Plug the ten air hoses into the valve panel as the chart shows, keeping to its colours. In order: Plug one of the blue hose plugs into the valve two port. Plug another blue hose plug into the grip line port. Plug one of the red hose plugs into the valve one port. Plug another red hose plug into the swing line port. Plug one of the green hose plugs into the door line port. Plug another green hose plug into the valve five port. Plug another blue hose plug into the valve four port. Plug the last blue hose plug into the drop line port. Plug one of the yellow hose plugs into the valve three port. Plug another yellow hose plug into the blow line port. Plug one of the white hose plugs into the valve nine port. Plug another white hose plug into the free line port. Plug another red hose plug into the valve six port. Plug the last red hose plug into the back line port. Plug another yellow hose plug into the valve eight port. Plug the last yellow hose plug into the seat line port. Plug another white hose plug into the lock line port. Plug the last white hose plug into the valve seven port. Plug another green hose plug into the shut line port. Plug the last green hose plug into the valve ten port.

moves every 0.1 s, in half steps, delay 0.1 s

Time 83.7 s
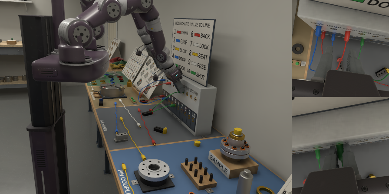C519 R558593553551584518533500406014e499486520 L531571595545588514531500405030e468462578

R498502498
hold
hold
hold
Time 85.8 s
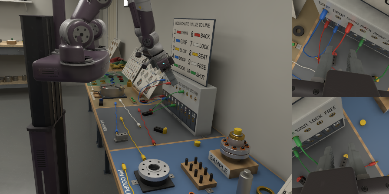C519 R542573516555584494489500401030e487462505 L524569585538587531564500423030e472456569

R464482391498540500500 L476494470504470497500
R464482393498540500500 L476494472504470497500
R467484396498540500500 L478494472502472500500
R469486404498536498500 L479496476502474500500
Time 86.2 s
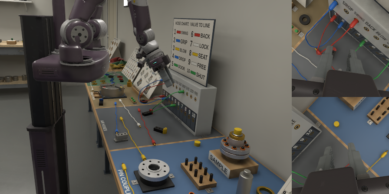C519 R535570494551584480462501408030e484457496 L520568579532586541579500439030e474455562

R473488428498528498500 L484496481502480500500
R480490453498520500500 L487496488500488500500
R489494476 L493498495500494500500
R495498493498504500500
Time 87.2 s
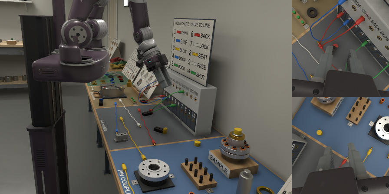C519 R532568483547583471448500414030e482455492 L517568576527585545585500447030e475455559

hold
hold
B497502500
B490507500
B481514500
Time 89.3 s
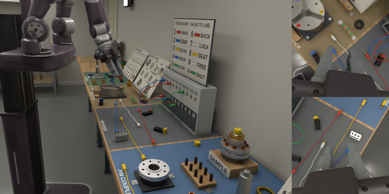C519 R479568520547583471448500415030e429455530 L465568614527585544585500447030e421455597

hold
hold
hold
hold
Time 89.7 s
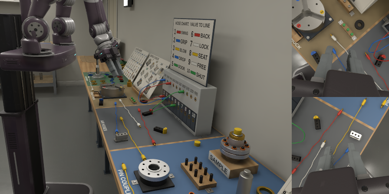C519 R478568521547583471448500414030e429455530 L464568614528585544585500447030e421455597

R486504493500506500500 L487504495500496500500
R469510488500512500500 L467510490502490500500
R443516481500520498500 L444518485502484500500
R427524474500528498500 L429526480502478498500
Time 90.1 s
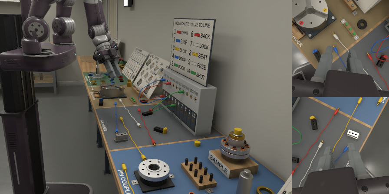C519 R472570519545583467441500419030e428455531 L458570612525585547588500453030e421456594

R433536473498534500500 L433538481502474498500
R450548477498536500500 L452550483502470500500
R483564489498538500500 L484566493502470502500
R512578500500538500500 L513578503500470502500
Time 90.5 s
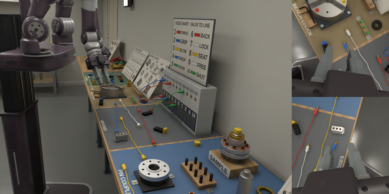C519 R462580514536583456422500437030e435464537 L448581609515583553596500472030e426465586

R528586507500538500500 L531586512500470500500
R535588511500538500500 L536590515502472498500
R535590513500536498500 L536592515502472498500
R533590514500536498500 L533590514502472500500
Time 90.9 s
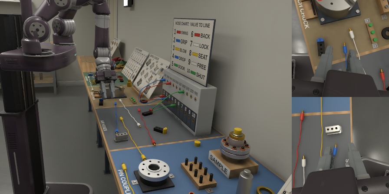C519 R469600516522582447408499461030e449483544 L455600612503583556600501494030e442484584

R531588512500534498500 L533590512502472498500
R529588510500530500500 L531590510502476498500
R522584508502522498500 L524586507500484498500
R516576507502514498500 L515576505500490498500
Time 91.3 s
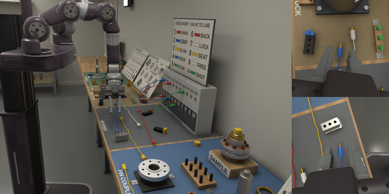C519 R475619518509582443401499483030e458504546 L462620614492581557599501512030e453504585

R507556505 L507556503
R500536502 L502538502
R498516500 L500518500498500498500
R500504500
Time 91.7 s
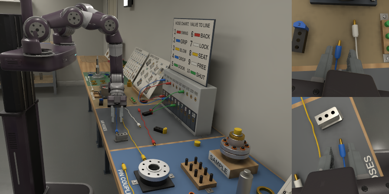C519 R476628518508582443401500486030e459513546 L462629615491582557599500514030e455513586

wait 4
R498498500
hold
hold
R498516498500502500500 L497516505
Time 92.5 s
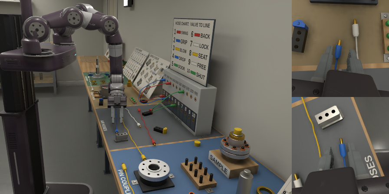C519 R476628518508582443401500485030e459513546 L463629615492582557599500514030e455513586

R497532496 L493532507
R497538496 L493538507
R498534498 L497534505
R498526498 L498526502
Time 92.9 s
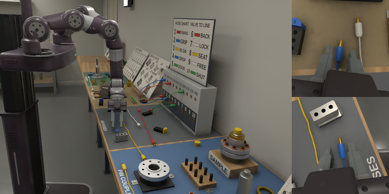C519 R476636518508582443401500486030e459520546 L462636617491582557599501515030e455520587

R498518498 L498518500
R498510500 L498510498
hold
R498500500
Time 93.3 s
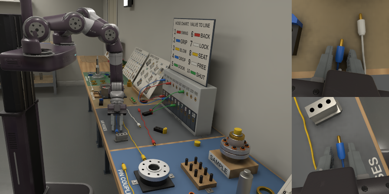C519 R476638518508582443401500486030e459523546 L462639617492582557599500515030e455523587

hold
R498500500500500500470 L498500500500502500470
hold
L496500501500500500500
hold
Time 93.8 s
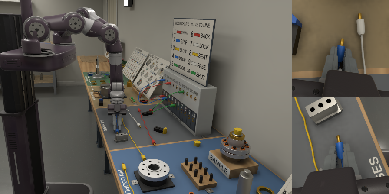C519 R476638518508582443401500486014e459523546 L462639616492582557599500514014e455523587

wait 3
L498500500
L496502501
hold
hold
R498484498 L496486501
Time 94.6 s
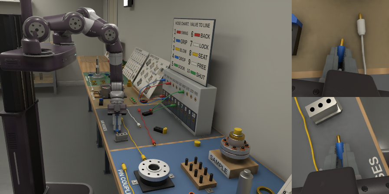C519 R476638518508582443401500486014e459523546 L462639616492582557599500514013e455523586

R498464500 L498466500500502500500
R500436502500494500500 L502438500500506500500
R501416504500486500500 L502416500500514500500
R504406507500476500500 L504404499500522500500
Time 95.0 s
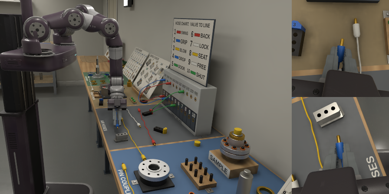C519 R477627518511582444402500481014e458511546 L463628616496582557600500508013e454511586

R506402509500470500500 L506400499502530500500
R510400510498466500500 L510400498502534502500
R511400512498464500500 L510400498502536502500
R511402514498462500500 L512400500502536500500
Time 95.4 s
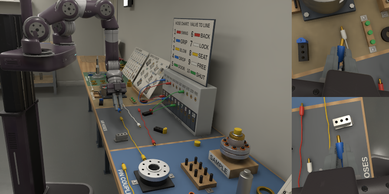C519 R479606521525582449409501458014e453490546 L465607616509582556599500484013e447491587

R511402514498462500500 L512402500502536500500
R511402514500462500500 L510402498502536502500
R509402513500462500500 L509400496500536502500
R509402513498462500500 L511400496500536500500
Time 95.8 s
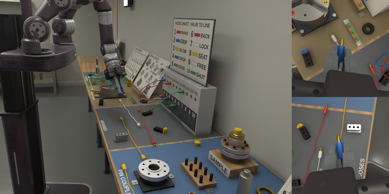C519 R481586524538582458425501434013e442471541 L467586615524582551591499459013e436471591

R511402514498462500500 L512402498502536500500
R512406520500462500500 L514406497502536500500
R517414525500462500500 L516414497502534502500
R526434538500462500500 L526432497502532502500
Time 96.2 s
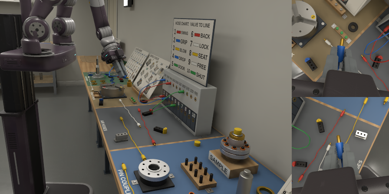C519 R484566528548582469446500416014e430456534 L470566614537582544577500436013e422455597

R537456552500462500500 L538454498500528500500
R547478568500462500500 L549478500500524500500
R555492579500462500500 L555492499500522500500
R556498584502462500500 L559498498500522500500
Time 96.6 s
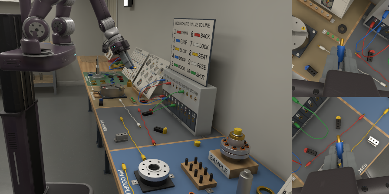C519 R494560541554582483471499404013e429454535 L480561614543582536564500423013e421453601

R554498587502462500500 L558498496500522498500
R550502586502462498500 L554500495500522498500
R547512580504460497500 L548504494500522498500
R541530569504460499500 L541518492500522498500
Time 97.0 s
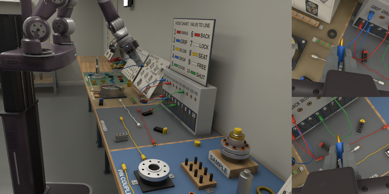C519 R505562559557582499498500400013e434459540 L492562613549582529551500414013e426455602

R532550557502462500500e526524507 L535532493500522498500e522536508
R524566546502464500500 L529542492500522500500
R518572537502466500500 L521544494500520500500
R510556527502474500500 L511534496500516500500
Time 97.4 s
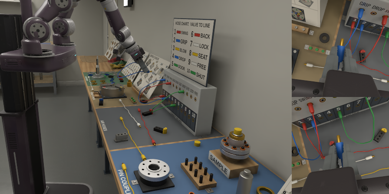C519 R511575569555582514524500403014e443471543 L499570612552582521537501407013e432463604

R503536514500484500500 L505522495498510498500
R499516506500492500500 L499510496498506498500
hold
R496500499 L498498498500500500500
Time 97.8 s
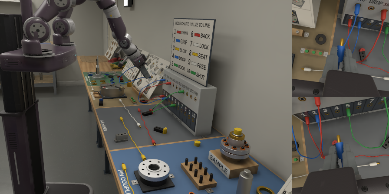C519 R512580572554582518532500405013e444476543 L500573612554582518532500405013e432466605

hold
hold
hold
hold
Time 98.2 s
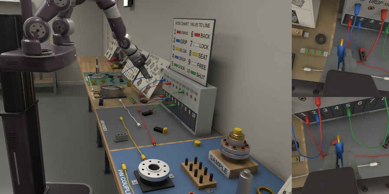C519 R512580572554582518532500405013e444476543 L500573612554582518532500405013e432466605

L498496498
R498498498 L500494498
hold
hold
hold
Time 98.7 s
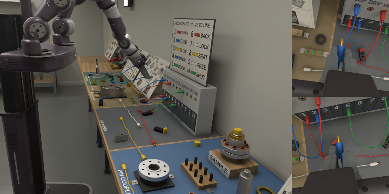C519 R512580571554582518532500405014e444476543 L500573612554582518532500405013e432466604

B504501500
B515504500
B529508500
B539512500
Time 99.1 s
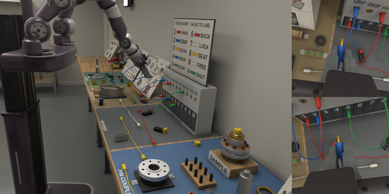C519 R516579573555582518532500405014e450476545 L504572613554582518532500405013e439466606

B543513500
B540511500
B529508500
hold
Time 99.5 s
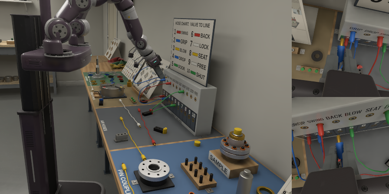C519 R536581579553583518532500405014e466476550 L524574619553583518532500405013e454466611

hold
hold
hold
hold
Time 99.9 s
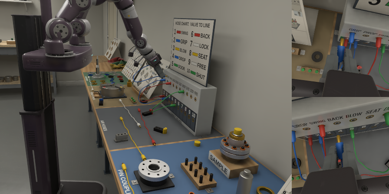C519 R532579578555582518532500405014e466476550 L520572618554582518532500405013e454465611

hold
hold
hold
hold
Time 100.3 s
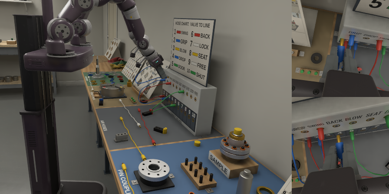C519 R535581579554582518532500405014e467476550 L523573619554583518532500405013e455466611

hold
hold
hold
hold
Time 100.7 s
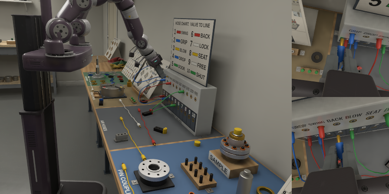C519 R534580578554582518532500405014e467476550 L522573618554582518532500405013e455466611

hold
hold
R496508501 L494500499
R498522502 L496504501
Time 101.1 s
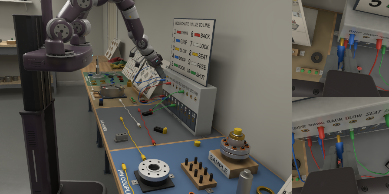C519 R534581579554582518532500405014e467477550 L522573618554582518532500405013e455466611

R503546505 L500510502
R507562507500500498500 L502516502
R511576506 L502520502
R511584506 L502522502
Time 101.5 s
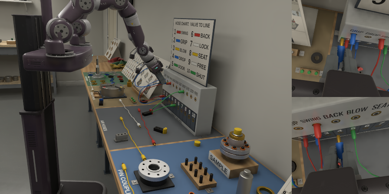C519 R536594580554582518532500405014e471487553 L523577619554582518532500405013e456469612

R513586503 L500522500
R511586504 L502520500
R511582504 L502520500
R511574504 L502518500
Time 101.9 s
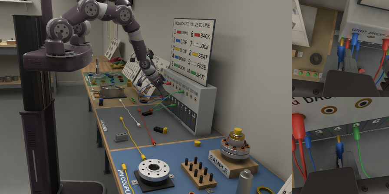C519 R539612581554582518532500405014e476505555 L524582619554582518532500405013e458473612

R509556502 L500514500
R504536501 L500508500
R500516500
hold
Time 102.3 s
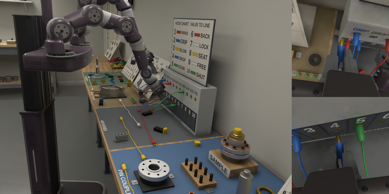C519 R541621582554582518532500405014e477514555 L524584620554582518532500405013e459475612

hold
hold
hold
R502498500 L498500498
R507496503
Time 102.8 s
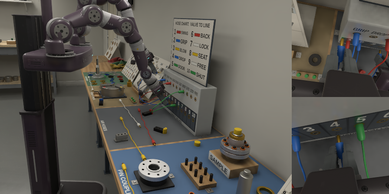C519 R541621582554582518532500405014e477514555 L524584620554582518532500405013e459475612

R509496502
R509498502
R509498502
R509496502
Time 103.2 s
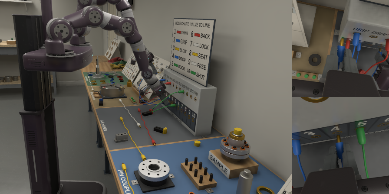C519 R543621582555582518532500405014e478515556 L524584620554582518532500405013e459475612

R509498502500500502500
R509496502
R511496502
R513496503
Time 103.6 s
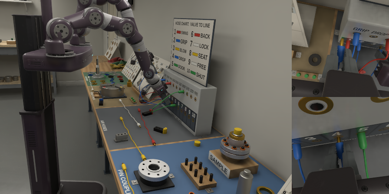C519 R544621583553583518532500405014e479516555 L524584619554582518532500405013e459475612

R515494505
R517494505
R515494505
R517494505
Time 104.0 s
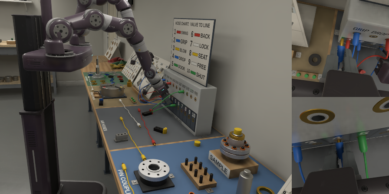C519 R546621583553583518532500405014e480516556 L524584619554582518532500405013e460475612

R518494507
R520494506
R522494508
R524494507
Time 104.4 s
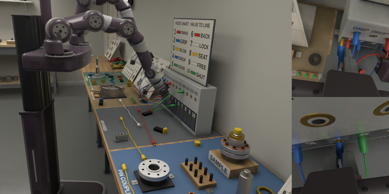C519 R546621583552584518532500405014e481516556 L524584619554582518532500405013e460475612

R526494509
R522492508
R524492507
R526490509 L502500502
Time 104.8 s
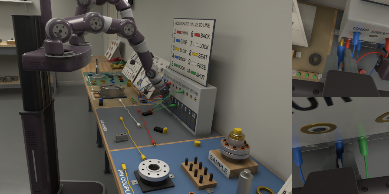C519 R547621584552584517532500405014e481517556 L524584619554582518532500405013e460475612

R531490510
R533490512503500493500
R502502502500500500500
hold
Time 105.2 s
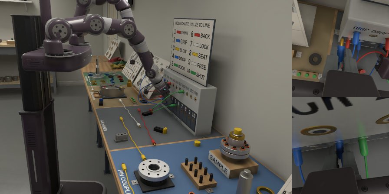C519 R547621584551584517532500405014e482516556 L523584619554582518532500405013e460475612

hold
hold
R504500501
hold
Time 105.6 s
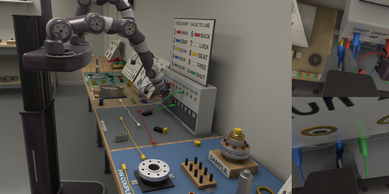C519 R547621584551584517532500405014e481516556 L524584620554582518532500405013e460475612

R502500502
R500500500
R496500499
hold
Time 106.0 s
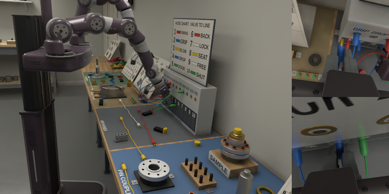C519 R547621584551584517532500405014e481516556 L524584620554582518532500405013e460475612

hold
R498498498
hold
hold
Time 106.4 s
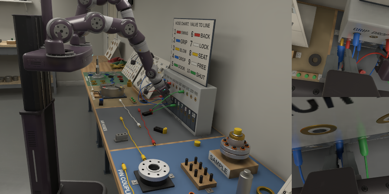C519 R547621584551584517532500405014e481516556 L524584620554582518532500405013e459475612

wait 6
R498498498500500500516
hold
hold
hold
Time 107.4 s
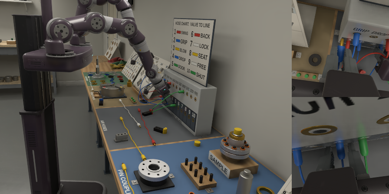C519 R547621584551584517532500405030e481516556 L524584620554582518532500405013e459475612

R495496497
R493490497
R491478496
R487454495
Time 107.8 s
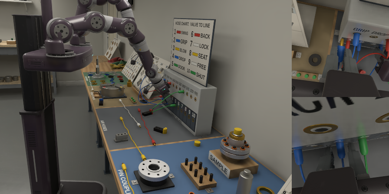C519 R546620584551584517532500405030e481514556 L524584620554582518532500405013e459475612

R482430491
R478410490
R473398487
R467394486 L499498494
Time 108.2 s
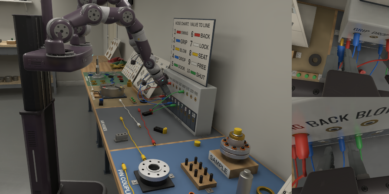C519 R542602583552584517532500405030e477497555 L524584620554582518532500405013e459475612

R470394482 L503500485
R478402472 L512504467
R489416455 L522508447
R505434434 L531514430
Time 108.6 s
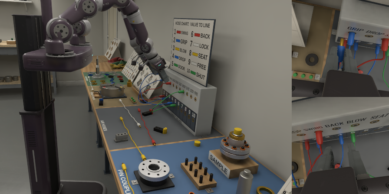C519 R538582578552584517532500405030e471477550 L527585614554582518532500405013e463476607

R517448415 L534520428
R524460407 L529528443
R523468414 L521532465
R515476436 L511526485
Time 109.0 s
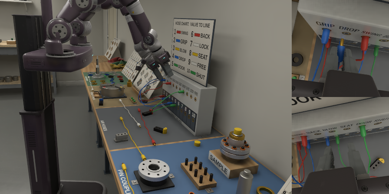C519 R543573560551584518532500405030e468472538 L533592602553583519532500405013e469483600

R508484460 L504516499
R502492481
hold
L498498500
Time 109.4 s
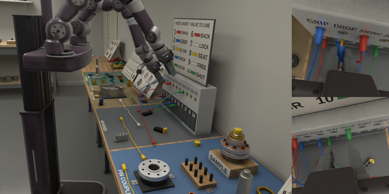C519 R545570555551584517532500405030e468471534 L534594601554582518532500405013e470485599

hold
hold
hold
L500498502
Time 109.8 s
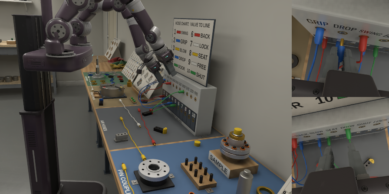C519 R545571555551584517532500405030e468471535 L534594601554582518532500405013e470485599

L503500504502500498500
L507500505
L509498504
L509498504
